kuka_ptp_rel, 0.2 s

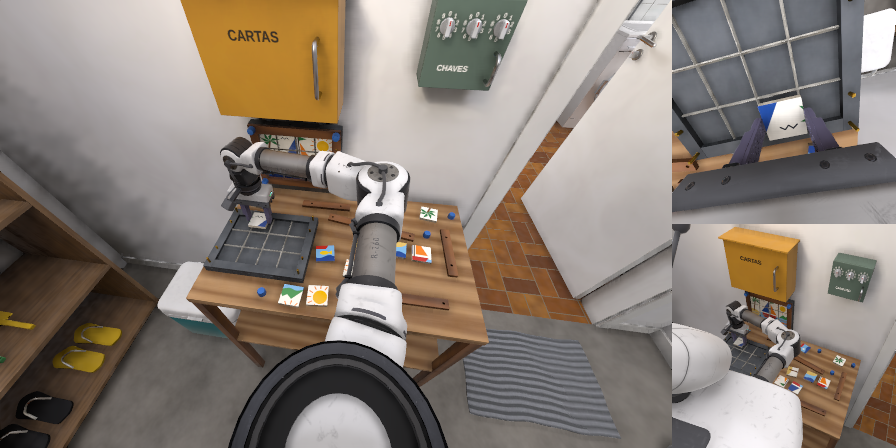R joints 18 90 -96 85 -89 83 -105, 763 245 55, 0 2 -100, 13 99 2, 53. Torso joints 641. Base. Camera 248 1 629, 65 1 -76, 2 -100 0

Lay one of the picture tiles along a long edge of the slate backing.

PTP_REL {A1 -0.13, A2 -0.02, A3 -0.15, A4 -0.11, A5 -0.10, A6 0.08, A7 -0.22}
GRIP(43.2)
